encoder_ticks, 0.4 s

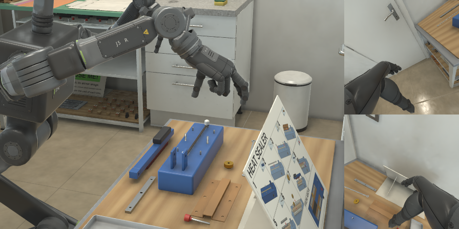R joints 131 51 -101 73 96 -69 35, 638 -330 308, 4 24 -97, 99 -14 1, 96, tips 15 -13 123, 24 104 125, 6 106 125, -10 40 66, -22 39 59. L joints 16 68 35 125 76 -102 21, 386 427 195, 0 0 -100, -100 0 0, 96, tips 15 12 123, 21 -106 124, 4 -106 125, -13 -107 122, -28 -104 102. Torso joints 173. Base. Camera 736 -1506 753, -16 91 -39, 98 17 -1
3544,2633,894,2883,3141,1260,2449,96,15,-13,123,24,104,125,6,106,125,-10,40,66,-22,39,59,2228,2825,2446,3467,2909,890,2290,96,15,12,123,21,-106,124,4,-106,125,-13,-107,122,-28,-104,102,173,0,0,2048

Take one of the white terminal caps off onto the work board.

3530,2622,893,2966,3106,1275,2513,70,15,8,125,23,91,126,6,89,125,-10,40,66,-21,39,59,2228,2825,2446,3467,2909,890,2290,96,15,12,123,21,-106,124,4,-106,125,-13,-107,122,-28,-104,102,173,0,0,2048
